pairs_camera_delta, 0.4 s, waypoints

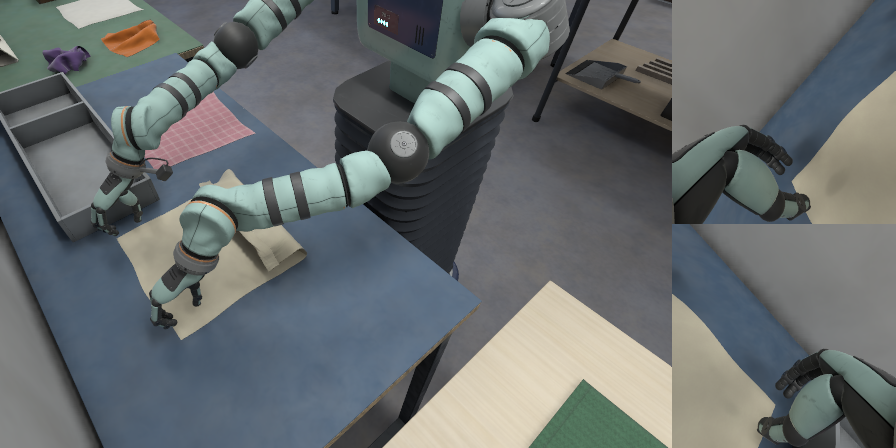R -417 0 839, 1 65 76, -77 49 -41, 34, tips 13 16 104, 18 63 105, 3 63 105. L -258 143 713, 1 65 76, 77 -49 40, 34, tips 12 -16 105, 18 -63 105, 3 -62 106. Base. Camera 679, 0 -66 -75

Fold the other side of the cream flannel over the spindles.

R: position x=-3 y=+20 z=+20 rotation rx=-0.7 ry=-0.5 rz=+0.4 grip=+1 thumb thumb_x=+0 thumb_y=+0 thumb_z=+0 index index_x=+0 index_y=+0 index_z=+0 | L: position x=-3 y=+21 z=+20 rotation rx=-0.6 ry=-0.6 rz=+0.5 grip=+1 thumb thumb_x=+0 thumb_y=+0 thumb_z=+0
